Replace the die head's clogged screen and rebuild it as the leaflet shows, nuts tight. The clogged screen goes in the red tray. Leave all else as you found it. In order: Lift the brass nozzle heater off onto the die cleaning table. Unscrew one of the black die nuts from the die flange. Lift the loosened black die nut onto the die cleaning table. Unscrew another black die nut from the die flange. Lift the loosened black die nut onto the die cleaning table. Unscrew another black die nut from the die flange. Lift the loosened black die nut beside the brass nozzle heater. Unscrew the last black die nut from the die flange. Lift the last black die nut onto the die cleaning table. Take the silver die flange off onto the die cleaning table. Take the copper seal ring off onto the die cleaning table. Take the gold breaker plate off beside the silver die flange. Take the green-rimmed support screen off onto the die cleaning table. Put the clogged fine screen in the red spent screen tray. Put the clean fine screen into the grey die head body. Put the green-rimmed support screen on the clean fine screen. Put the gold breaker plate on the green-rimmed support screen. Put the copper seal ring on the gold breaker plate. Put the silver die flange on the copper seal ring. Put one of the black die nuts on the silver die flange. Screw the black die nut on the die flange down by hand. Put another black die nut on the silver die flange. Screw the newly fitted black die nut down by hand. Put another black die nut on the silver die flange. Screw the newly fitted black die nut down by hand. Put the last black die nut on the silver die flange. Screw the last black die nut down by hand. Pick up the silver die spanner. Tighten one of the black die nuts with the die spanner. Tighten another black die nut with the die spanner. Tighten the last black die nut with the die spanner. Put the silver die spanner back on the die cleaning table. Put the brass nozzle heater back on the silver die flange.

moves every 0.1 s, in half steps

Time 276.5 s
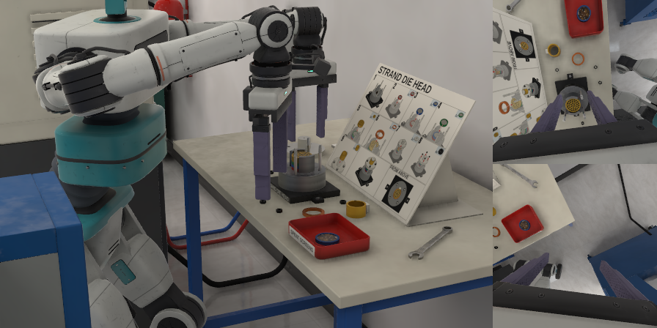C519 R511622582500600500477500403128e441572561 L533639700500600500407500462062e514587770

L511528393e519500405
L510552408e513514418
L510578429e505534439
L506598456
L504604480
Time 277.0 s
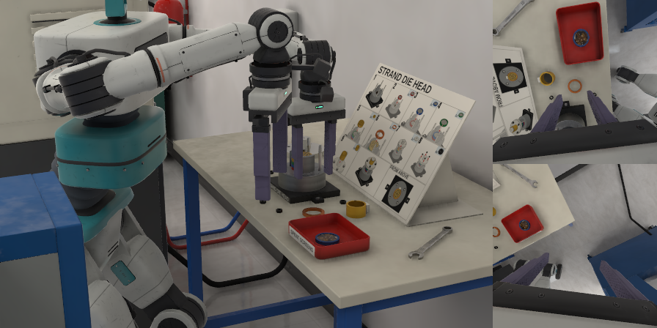C519 R511622582500600500477500403128e441573561 L536656677499600501407500462062e517593750

L502590493
L500566500
L500538500
L500514500
hold
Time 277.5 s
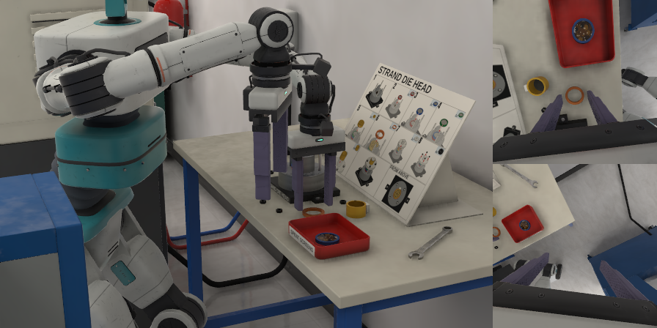C519 R511622582500600500477500403128e441573561 L536671677500600500407500462062e517601749

hold
hold
L501510502
L501518504
L501520502
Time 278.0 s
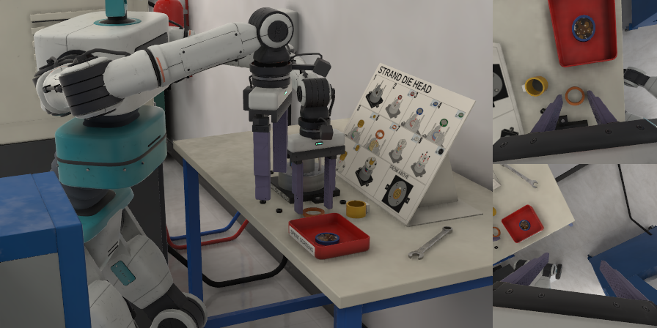C519 R511622582500600500477500403128e441573561 L536673677500600500407500462062e516602749

L500516500
hold
hold
hold
L500500500500500500460
L500500500500500500460
